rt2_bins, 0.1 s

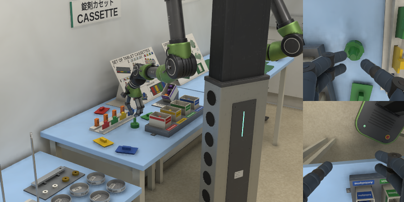R 221 -229 153, 0 1 -100, -49 87 1, 68, tips 0 -43 145, 12 42 147, -12 42 147. L 350 249 75, -6 -1 -100, 94 33 -6, 22, tips 0 20 146, 12 -19 146, -12 -18 147. Base. Camera -1414 1069 860, 83 -43 -35, -46 -89 0

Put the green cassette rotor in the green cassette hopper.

0 128 128 128 128 128 128 117 128 128 128 128 128 128 128 128 128 128 128 123 128 128 128 230 128 128 128 128 128 128 128 128 128 128 128 128
